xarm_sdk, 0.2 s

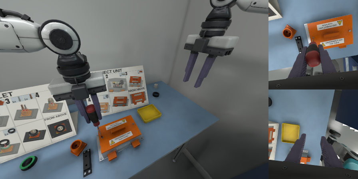R 449 -299 1158, 0 -1 -100, -95 -30 0, 42. L 394 107 1067, 0 0 -100, 25 -97 0, 29. Base. Camera 157 -12 1344, 82 -12 -57, -14 -99 0
right.set_servo_cartesian([449.5, -299.2, 1158.2, 179.7, -0.3, -72.3])
right.set_gripper_position(276)
left.set_servo_cartesian([394.5, 106.6, 1067.1, 180.0, 0.2, 14.5])
left.set_gripper_position(192)
base.move(0.0, 0.0, 0.0)

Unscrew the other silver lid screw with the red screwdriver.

right.set_servo_cartesian([450.2, -299.7, 1157.8, 179.7, -0.3, -72.3])
left.set_servo_cartesian([395.4, 106.6, 1064.1, 179.6, 0.5, 44.0])
left.set_gripper_position(0)
